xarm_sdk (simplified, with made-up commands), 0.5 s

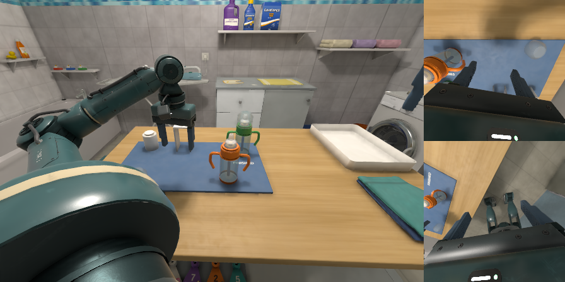R 416 -3 368, 0 0 -100, 0 -100 0, 110. L 296 461 164, 0 0 -100, -56 83 0, 76. Base. Head 49 31. Camera 89 68 432, 57 64 -51, 75 -66 0
right.set_servo_cartesian([416.2, -3.1, 368.4, -179.9, 0.0, 0.0])
right.set_gripper_position(850)
left.set_servo_cartesian([296.4, 460.9, 164.3, 179.9, 0.1, -145.6])
left.set_gripper_position(584)
base.move(0.0, 0.0, 0.0)
head.move(48.8, 30.9)

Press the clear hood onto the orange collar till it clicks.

right.set_servo_cartesian([416.5, -3.2, 368.5, -179.9, 0.0, 0.0])
left.set_servo_cartesian([238.3, 504.2, 127.3, 180.0, 0.2, -139.9])
